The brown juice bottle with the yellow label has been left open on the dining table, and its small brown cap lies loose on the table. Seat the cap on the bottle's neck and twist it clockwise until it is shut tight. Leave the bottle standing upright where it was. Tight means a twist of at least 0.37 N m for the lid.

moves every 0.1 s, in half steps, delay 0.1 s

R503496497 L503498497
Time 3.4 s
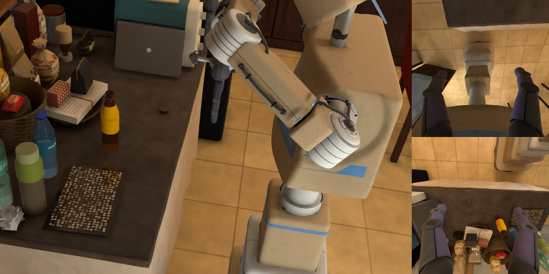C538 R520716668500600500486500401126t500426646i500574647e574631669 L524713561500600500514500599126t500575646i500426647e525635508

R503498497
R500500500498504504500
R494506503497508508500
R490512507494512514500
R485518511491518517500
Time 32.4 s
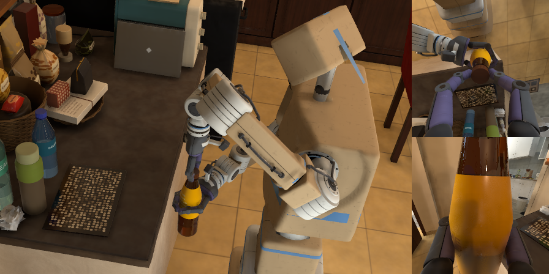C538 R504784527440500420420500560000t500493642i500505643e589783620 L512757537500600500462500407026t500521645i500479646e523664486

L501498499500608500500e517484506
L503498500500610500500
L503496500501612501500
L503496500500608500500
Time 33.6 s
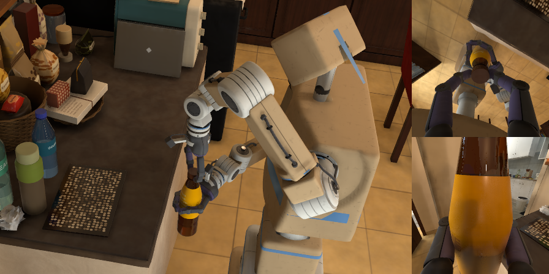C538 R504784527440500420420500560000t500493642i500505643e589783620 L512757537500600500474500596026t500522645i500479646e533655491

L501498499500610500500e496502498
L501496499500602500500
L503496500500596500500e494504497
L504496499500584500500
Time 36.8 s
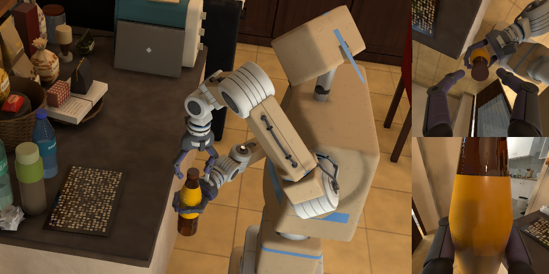C538 R504784527441500420420500559000t500493642i500505643e588783621 L512755537500600500593500538060t500539646i500462647e533655490

R501496501 L503444497
R496496523501508499500 L503446500e512488489
R490496548501516499500 L503454500e505494490
R483498570500522500500 L503466500e504496496
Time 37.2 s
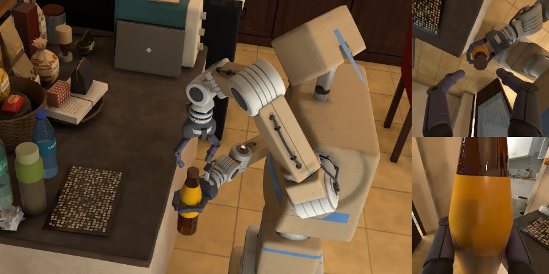C538 R504784529439500421421500561000t500493642i500505643e590783621 L512744537499600501593500538060t500539646i500462647e537651487

R478496585501526501500 L503474500e506496500
R475496600501530501500 L503484500
R472496608500534500500
R470496612500536500500 L501498499
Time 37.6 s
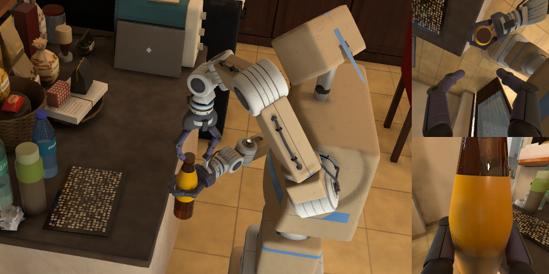C538 R498784551423500436436500577000t500494642i500505643e599782628 L512739537500600500593500538060t500539646i500462647e538650485

R469496611500534500500
R462496606500534500500
R452496601501532499500
R440496594501528499500
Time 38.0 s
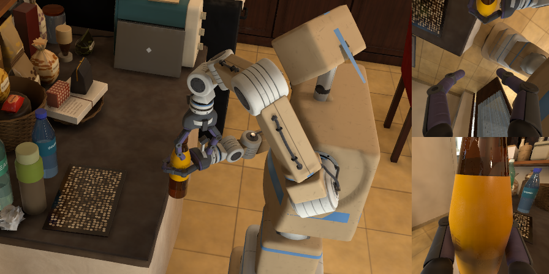C538 R491783572411500454454500589000t500494642i500505643e604782631 L512739537500600500593500538060t500539646i500462647e538650486

R427494589500526500500
R419494583500524500500
R419494578501522499500
R418494579501524499500
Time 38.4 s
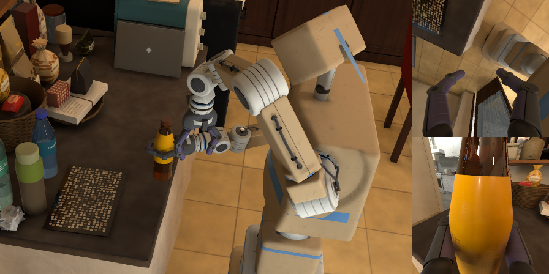C538 R476783593404500472472500596000t500494642i500505643e597782631 L512739537500600500593500538060t500539646i500462647e538650486

R418494579500522500500e432494497
R418494576500522500500e428490499
R416492577500522497500
R418492576500522497500
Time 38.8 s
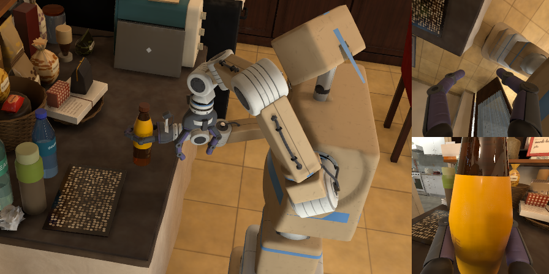C538 R457783611401499488488500599000t500494642i500505643e582781631 L512739537499600500593500538060t500539646i500462647e539650486

R418494579501522499500
R424494573501520499500
R431494567500520497500
R444500552500516497500
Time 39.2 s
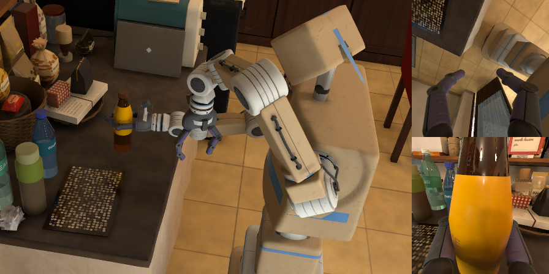C538 R439783629400499503503500600000t500494642i500505643e566775629 L512739537499600500593500538060t500539646i500462647e539650485

R455508539500512497500
R477518519
R496522504
R503520497
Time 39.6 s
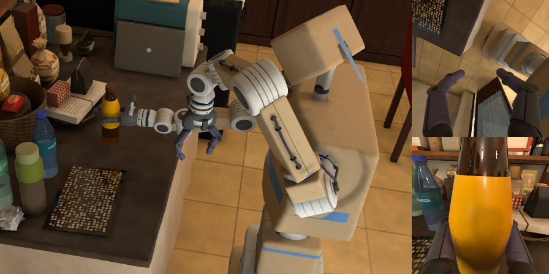C538 R429785638401500512512500599000t500494642i500505643e554769627 L512739537499600500593500538060t500539646i500462647e539650485

R503514497
R501510499
R501504499
hold
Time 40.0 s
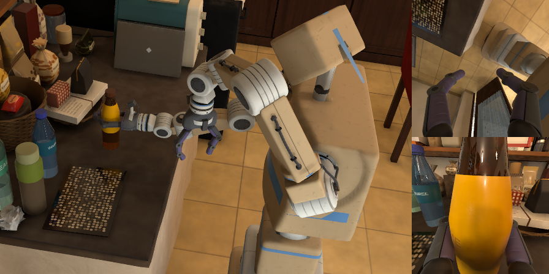C538 R429790638401500512512500599000t500494642i500505643e552768625 L512739537500600500593500538060t500539646i500462647e539650485

hold
hold
hold
hold
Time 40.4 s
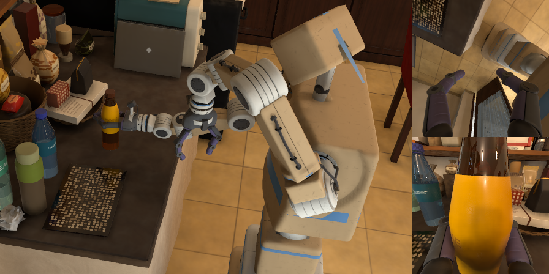C538 R429790638401500512512500599000t500494642i500505643e552768625 L512739537500600500593500538060t500539646i500462647e539650485

R503494497 L502500496
R503494497500502500500
hold
R503494497
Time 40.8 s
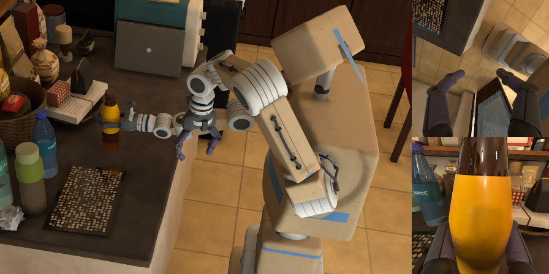C538 R429790638401500513513500599000t500494642i500505643e552768625 L512739537500600500593500538060t500539646i500462647e538650485

hold
R503496497t500516491i500487495
Rt500505498i500496499
Rt500499500i500501500
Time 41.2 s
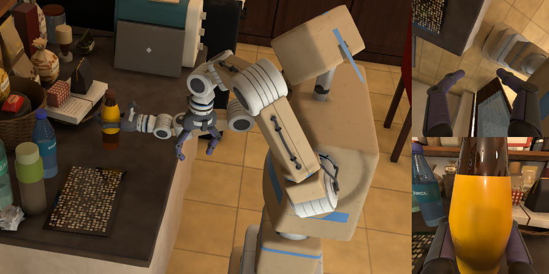C538 R430790638401500513513500599000t500493642i500506643e552768625 L512739537500600500593500538060t500539646i500462647e538650485

Rt500497500i500503500
Rt500496500i500504500
Rt500480502i500521502
Rt500463502i500538501
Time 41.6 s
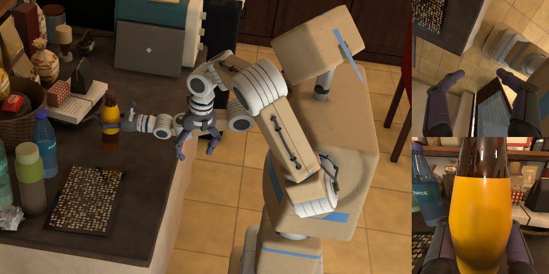C538 R429790638401500513513500599003t500489643i500509644e552768625 L512739537500600500593500538060t500539646i500462647e538650485

Rt500457502i500547500
Rt500471501i500532501
Rt500487500i500516500
Rt500497500
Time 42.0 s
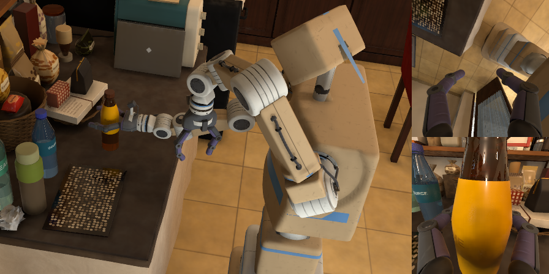C538 R429790638401500513513500599090t500446646i500552646e552768625 L512739537500600500593500538060t500539646i500462647e538650485

hold
hold
hold
hold
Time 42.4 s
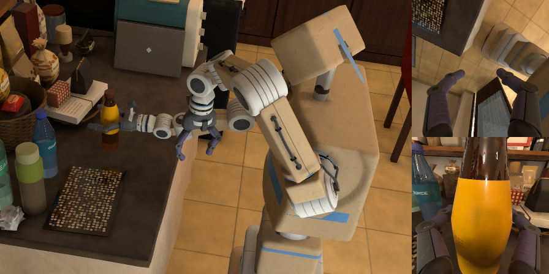C538 R429790638401500513513500599096t500444646i500556646e552768625 L512739537500600500593500538060t500539646i500462647e538650485

hold
R506496497
R516496496
R531494496
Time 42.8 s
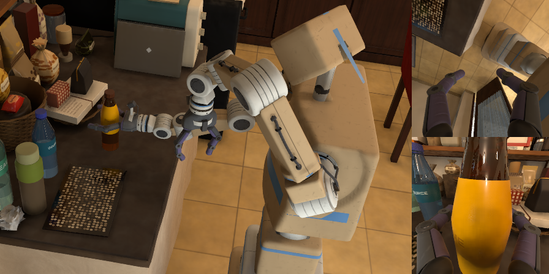C538 R430790638401500513513500599096t500444646i500556646e552768625 L512739537500600500593500538060t500539646i500462647e538650485

R548494493
R561496492e563534518
R573494490e571532518
R580490489
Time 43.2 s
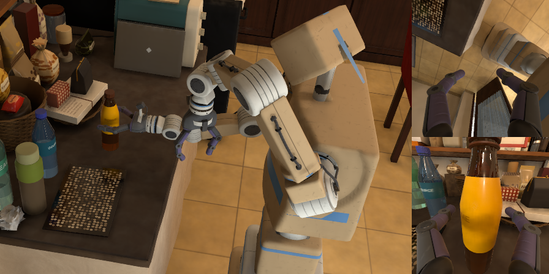C538 R439790637401501513513500599096t500444646i500556646e564775627 L512739537500600500593500538060t500539646i500462647e538650485

R584484491
R580478489
R568476491
R557476491
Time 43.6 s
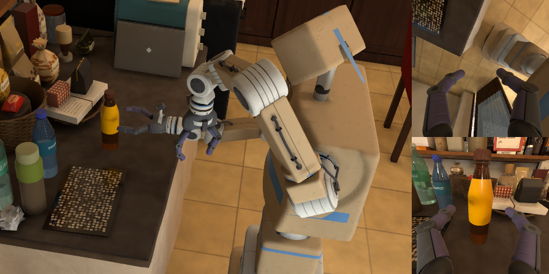C538 R456788635401501513513500599096t500444646i500556646e582781630 L512739537500600500593500538060t500539646i500462647e538650485

R543482493
R531486496
R519490496
hold
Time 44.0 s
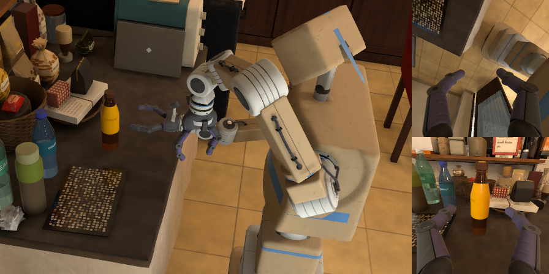C538 R466784634401501513513500599096t500444646i500556646e592782631 L512739537500600500593500538060t500539646i500462647e538650485

hold
hold
hold
hold
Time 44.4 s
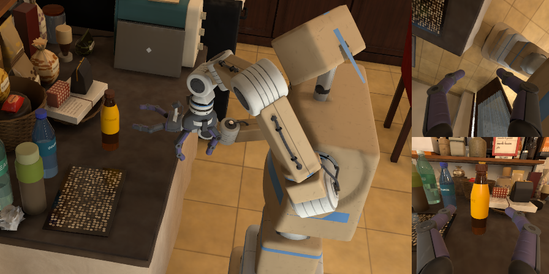C538 R467784634401500513513500599096t500444646i500556646e593782631 L512739537500600500593500538060t500539646i500462647e538650485

hold
hold
hold
hold
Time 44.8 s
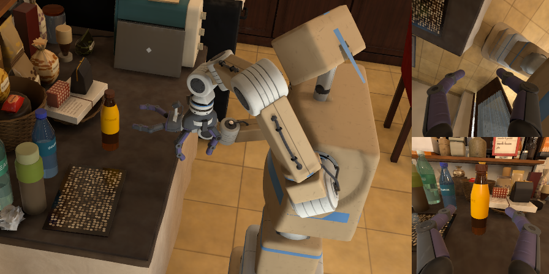C538 R467784634401500513513500599096t500444646i500556646e593782631 L512739537500600500593500538060t500539646i500462647e538650485

done
